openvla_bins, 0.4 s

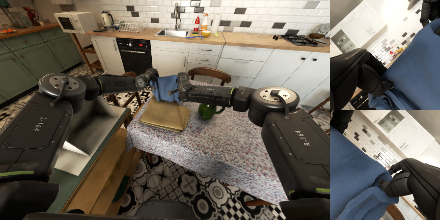R 94 -181 688, 6 -2 100, -3 -100 -2, 0, tips 22 46 99, 17 62 105, 2 43 108, -11 44 102, -23 45 92. L -49 -210 711, 31 3 95, -31 95 7, 3, tips 13 -24 103, 18 -40 105, 3 -40 107, -11 -40 103, -23 -40 92. Base. Head 3 46. Camera 536, 0 -69 -72

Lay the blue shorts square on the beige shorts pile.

120 161 120 123 128 128 0 128 128 128 128 128 128 128 128 128 128 128 128 128 128 128 120 162 120 124 126 129 1 128 128 128 128 128 128 128 128 128 128 128 128 128 128 128 128 128 128 128 128
